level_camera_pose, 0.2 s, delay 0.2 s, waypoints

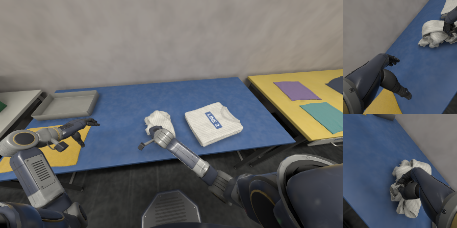R -100 644 336, -2 100 5, -46 -5 89, 0, tips 11 52 119, 21 58 126, 3 61 125, -12 53 122, -27 55 109. L -414 514 294, 5 98 17, -29 18 -94, 96, tips 15 12 123, 21 -106 124, 4 -106 125, -13 -107 122, -28 -104 102. Base. Head -8 50. Camera 716, 0 77 64, 100 0 0
R475661334498600505454495589000t500500500i500500500m500500500r500500500l500500500 L397629323505598517471518406096t500500500i500500500m500500500r500500500l500500500 B500500500 E500500

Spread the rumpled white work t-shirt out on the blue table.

R473645336495599509454489588000t509527482i498475488m502487494r500499500 L397629323504598517471518406096
